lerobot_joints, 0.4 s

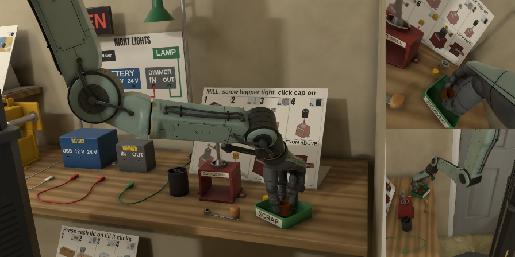R joints 47 6 73 33 -56 -61, 487 -276 35, 1 0 -100, 100 2 1, 27, tips 20 32 148, 32 77 150, 7 79 149, -14 52 67. Torso joints 830. Camera -367 -731 494, 74 63 -25, 63 -77 -8
{"j1.pos": 46.5, "j2.pos": 6.4, "j3.pos": 72.7, "j4.pos": 32.7, "j5.pos": -56.3, "j6.pos": -60.8, "grip.pos": 24, "thumb_x.pos": 20.1, "thumb_y.pos": 31.6, "thumb_z.pos": 147.8, "index_x.pos": 32.2, "index_y.pos": 77.0, "index_z.pos": 149.6, "middle_x.pos": 6.8, "middle_y.pos": 78.9, "middle_z.pos": 149.2, "ring_x.pos": -13.6, "ring_y.pos": 52.1, "ring_z.pos": 67.5, "t1.pos": 829.9}

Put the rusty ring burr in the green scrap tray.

{"j1.pos": 46.3, "j2.pos": 6.8, "j3.pos": 72.0, "j4.pos": 32.1, "j5.pos": -56.4, "j6.pos": -60.3, "grip.pos": 25, "thumb_x.pos": 20.0, "thumb_y.pos": 30.4, "thumb_z.pos": 147.9, "index_x.pos": 32.9, "index_y.pos": 77.1, "index_z.pos": 149.7, "middle_x.pos": 6.8, "middle_y.pos": 79.9, "middle_z.pos": 149.3, "ring_x.pos": -13.6, "ring_y.pos": 52.2, "ring_z.pos": 67.5, "t1.pos": 829.6}
